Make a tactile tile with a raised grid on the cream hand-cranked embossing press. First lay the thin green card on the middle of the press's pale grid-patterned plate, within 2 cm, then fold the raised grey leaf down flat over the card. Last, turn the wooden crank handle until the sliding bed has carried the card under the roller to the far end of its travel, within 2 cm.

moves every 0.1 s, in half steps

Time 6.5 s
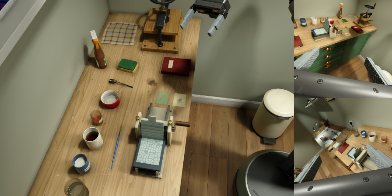C553 R530649429441538429433527569110e617638519 L603685310443539572579504561110e692683230

hold
R497510503501502499500
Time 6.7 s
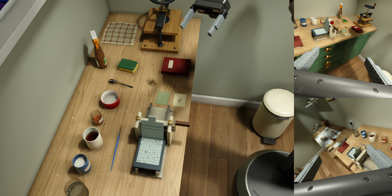C553 R530649429441538429433527569110e617638519 L603685310443539572579504561110e692683230

R492526506506506497500
R481556512511510494500
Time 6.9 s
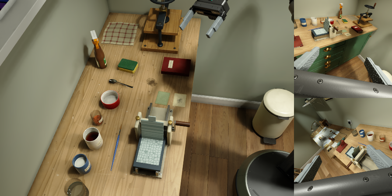C553 R529652430440540431435526571110e617638519 L603685310443539572579504561110e691683230

R471584516515516490500
R462606522518522487500
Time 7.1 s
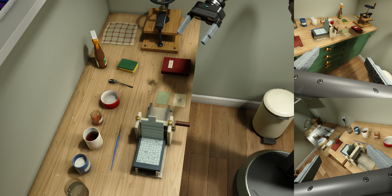C553 R525661432438546437440525576110e615638518 L603685310443539572579504561110e691683230

R460618525519526485497
R461622527521528487500
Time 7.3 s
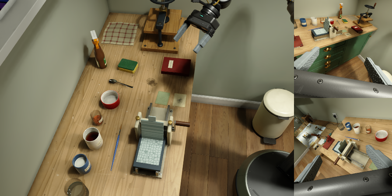C553 R521673434435553446449522583107e611638517 L603685310443539572579504561110e691683230

R463624525518528487496
R465620525517530488500
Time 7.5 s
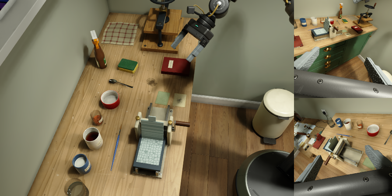C553 R518685437433559455458519589103e606639516 L603685310443539572579504561110e692683230

R467622524515532490496
R470622524515534492500
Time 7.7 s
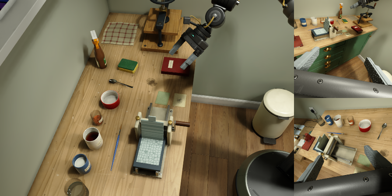C553 R514697439431563466468515594099e599641514 L603685310443539572579504561110e692683230

R472622521513536495496
R477620519511538497500
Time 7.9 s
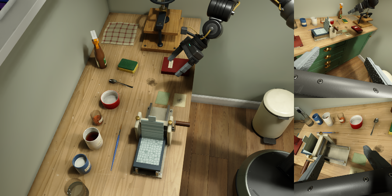C553 R512709441428566477480512597095e593646511 L603685310443539572579504561110e692683230

R481622515511540500497
R485622513514540500500
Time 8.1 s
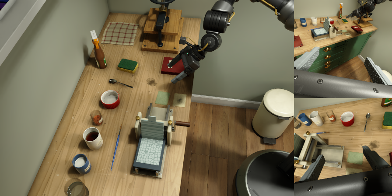C553 R510721442426566489493508599092e586652508 L603685310443539572579504561110e692683230

R488624510514542500500
R489620509514540497500
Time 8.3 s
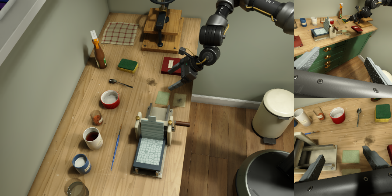C553 R509733444426567503507503600092e578662503 L603685310443539572579504561110e692683230

R490616507513538495500
R492598506510530493500
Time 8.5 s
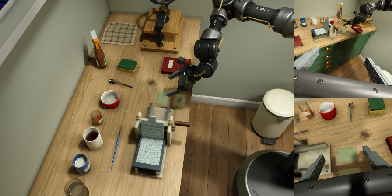C553 R508744444428568515519499598092e572673496 L603685310443539572579504561110e691683230

R496572504507522493497e463558446
R497538503504514496497
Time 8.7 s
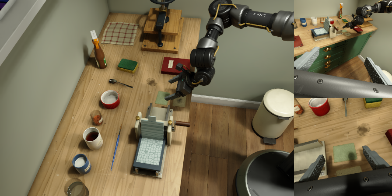C553 R507751445431570520525496597092e568679491 L603685310443539572579504561110e691683230

R499514501503506500497
hold
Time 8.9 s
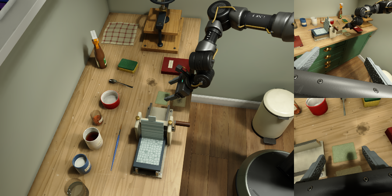C553 R507751445431569522526496596089e566681488 L603685310443539572579504561110e691683230

R501500501500500500500
hold
hold
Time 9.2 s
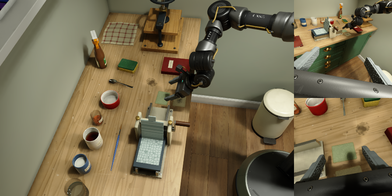C553 R507752445431569522527496596089e567681488 L603685310443539572579504561110e691683230

hold
R492508500
R482520505
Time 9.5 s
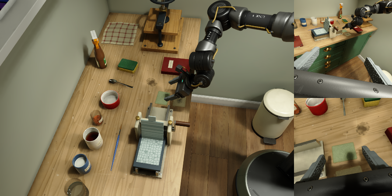C553 R507752445431569522527496596089e567681488 L603685310443539572579504561110e691683230

R471536508
R466546510
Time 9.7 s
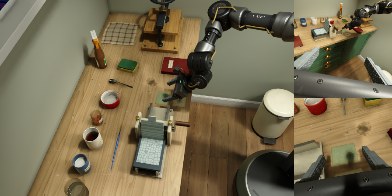C553 R504755445431569522527496596089e567681489 L603685310443539572579504561110e691683230

R469548507
R479544505
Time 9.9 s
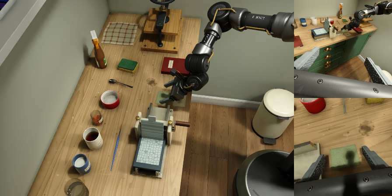C553 R501760446432569522527496596089e567683488 L603685310443539572579504561110e691683230

R487534502
R496524502
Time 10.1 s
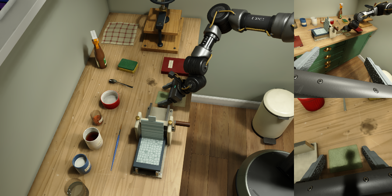C553 R499764447431569522527496596089e567685488 L603685310443539572579504561110e691683230

R500514503
R503508506
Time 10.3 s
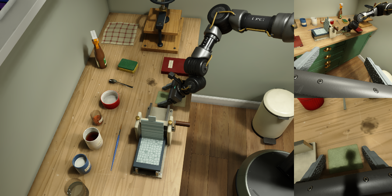C553 R499765447431569522527497596089e568685488 L603685310443539572579504561110e691683230

R505506513
R508506521
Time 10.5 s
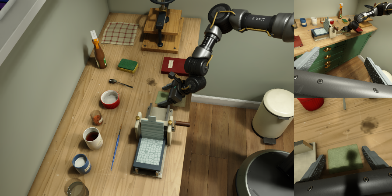C553 R499765447431569521527497596090e568684489 L603685309443539572579504561110e692683230

R510506534
R513506545503500497497
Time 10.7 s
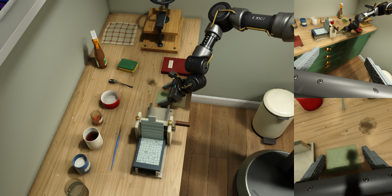C553 R500765449431569521527497596089e569683490 L603685309443539572579504561110e692683230

R514506543
R513506545503500497496
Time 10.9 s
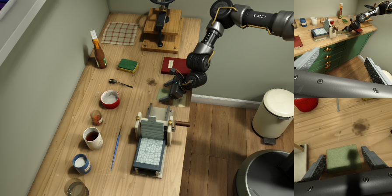C553 R501765454431569521527497596087e571681493 L603685310443539572579504561110e691683230

R513506542
R511506544
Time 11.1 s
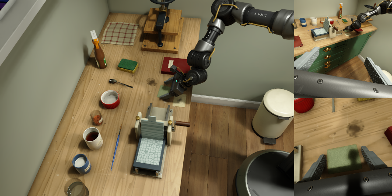C553 R502765457431569521527497596085e572679495 L603685310443539572579504561110e691683230

R513506545
R513506548
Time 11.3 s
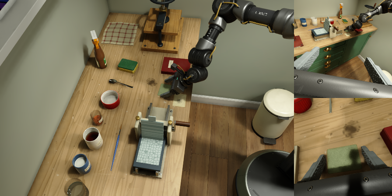C553 R503765460431569521526497596085e574677497 L603685309443539572579504561110e692683230

R513506545
R512506534
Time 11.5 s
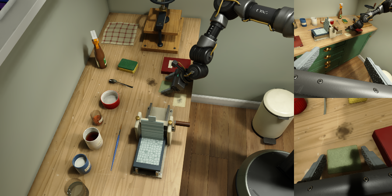C553 R504765465431569521527497596085e575675499 L603685310443539572579504561110e691683230

R508506524
R506506520
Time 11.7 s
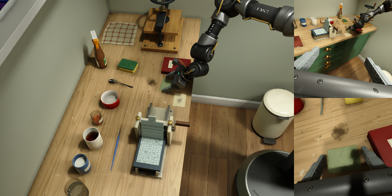C553 R505765468431569521527497596085e576673500 L603685310443539572579504561110e691683230

R505506515
R505506513
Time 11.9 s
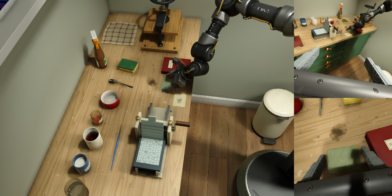C553 R505765469431569521527497596085e576672501 L603685309443539572579504561110e692683230

hold
R502506504
